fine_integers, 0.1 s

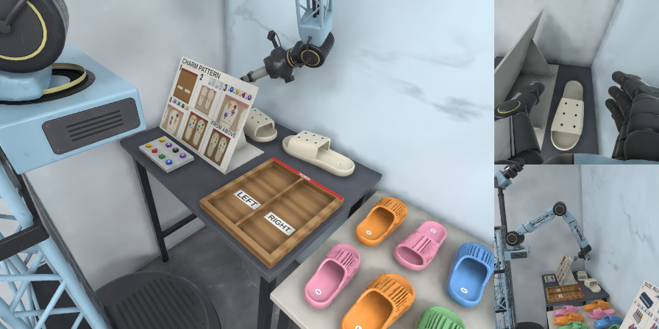R 721 162 1022, 2 86 -51, 100 4 9, 121, tips 0 -72 177, 30 72 179, 0 72 179, -30 72 179. Camera -1 -584 1399, 53 59 -61, 75 -67 1
72119,16193,102171,-15377,-16821,-9707,12078,0,-7231,17738,3034,7176,17877,0,7177,17877,-3034,7178,17877

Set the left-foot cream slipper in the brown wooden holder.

72399,15675,96197,-16047,-17215,-9452,12494,0,-7631,17538,3034,7476,17777,0,7477,17777,-3034,7478,17777
